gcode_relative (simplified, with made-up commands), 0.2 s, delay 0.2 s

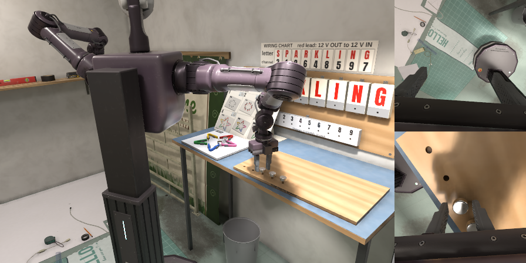R 230 -425 45, 0 0 -100, 62 -79 0, 40. L 327 462 331, 0 0 -100, 0 -100 0, 110. Base. Camera -777 -601 571, 86 40 -33, 40 -91 -5

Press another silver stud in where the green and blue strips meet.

T1 G91 G1 X0.0 Y0.0 Z0.0 A0.0 B0.0 C0.0 S0.0
